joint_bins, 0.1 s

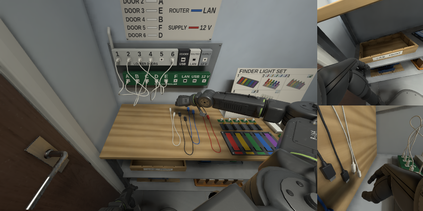R joints 85 82 -100 106 79 -21 -52, 556 -377 889, 65 -29 -71, 41 91 0, 12, tips 13 22 105, 13 57 105, 5 36 62, -8 33 56, -18 33 50. L joints -29 4 -26 126 0 -68 23, 265 16 661, -23 -32 -92, -97 13 20, 81, tips 13 10 103, 18 -89 104, 3 -90 105, -11 -90 102, -24 -88 86. Torso joints 648. Base. Head -24 40. Camera 129 -37 1328, 70 -31 -64, -41 -91 0

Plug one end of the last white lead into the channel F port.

121 120 134 125 111 127 146 39 128 128 128 128 128 128 128 128 128 128 128 128 128 128 128 128 128 128 128 128 129 128 255 128 128 128 128 128 128 128 128 128 128 128 128 128 128 128 129 128 128 128 128 128
